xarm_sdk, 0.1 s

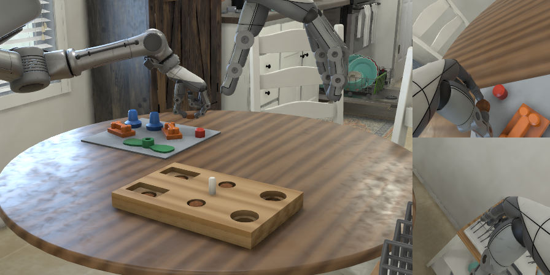R 562 -410 330, -1 0 -100, 87 -50 -1, 104, tips 9 -10 133, 25 112 135, 7 113 135, -11 113 131. L 758 454 53, 0 0 -100, -88 47 0, 11, tips 16 -29 122, 19 -65 123, 7 -47 74, -11 -44 65. Base. Camera 242 -993 470, 34 89 -30, 93 -36 -1
right.set_servo_cartesian([561.6, -410.2, 329.6, -179.7, 0.1, 60.0])
right.set_gripper_position(850)
right.move_thumb(8.8, -10.0, 133.1)
right.move_index(24.9, 112.3, 134.9)
right.move_middle(6.5, 112.7, 135.3)
right.move_ring(-11.4, 113.1, 131.3)
left.set_servo_cartesian([758.4, 454.0, 53.0, -180.0, 0.1, -118.1])
left.set_gripper_position(91)
left.move_thumb(16.2, -29.0, 121.8)
left.move_index(18.7, -65.5, 123.0)
left.move_middle(7.1, -47.3, 73.5)
left.move_ring(-10.7, -43.6, 65.4)
base.move(0.0, 0.0, 0.0)

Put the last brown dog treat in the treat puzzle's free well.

right.set_servo_cartesian([561.9, -410.3, 329.3, -179.7, 0.1, 60.0])
right.move_thumb(8.8, -9.9, 133.1)
left.set_servo_cartesian([749.1, 405.7, 69.0, -180.0, 0.0, -118.1])
left.set_gripper_position(0)
left.move_thumb(17.1, -35.6, 120.1)
left.move_index(19.5, -60.3, 121.1)
left.move_middle(7.1, -47.2, 71.6)
left.move_ring(-10.8, -44.1, 63.4)
base.move(0.2, 0.1, 0.0)
